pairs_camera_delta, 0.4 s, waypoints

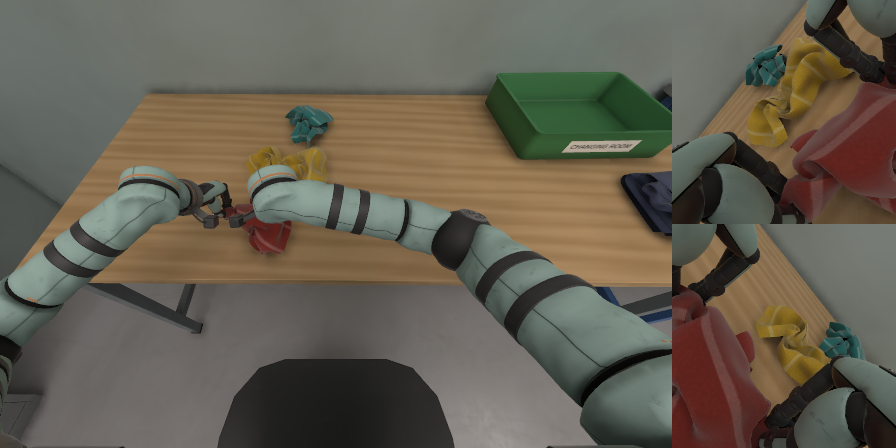R -121 -30 583, -1 53 85, -19 -83 52, 0, tips 13 31 106, 18 42 105, 5 41 106. L -251 -28 583, 0 53 85, -18 83 -52, 0, tips 14 -31 105, 19 -42 105, 5 -42 105. Base. Head 0 48. Camera 535, 0 -55 -84

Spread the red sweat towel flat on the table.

R: position x=+17 y=-27 z=-41 rotation rx=+4.7 ry=-0.5 rz=+0.9 thumb thumb_x=+3 thumb_y=+31 thumb_z=-15 index index_x=-2 index_y=-19 index_z=-9 middle middle_x=+0 middle_y=-10 middle_z=-6 | L: position x=-7 y=-28 z=-41 rotation rx=+4.7 ry=+0.5 rz=-0.9 thumb thumb_x=+2 thumb_y=-31 thumb_z=-16 index index_x=-4 index_y=+19 index_z=-10 middle middle_x=-1 middle_y=+10 middle_z=-6 | base forward=+0 left=+0 turn_left=+0.0 | head pan=-0.1 tilt=+0.0
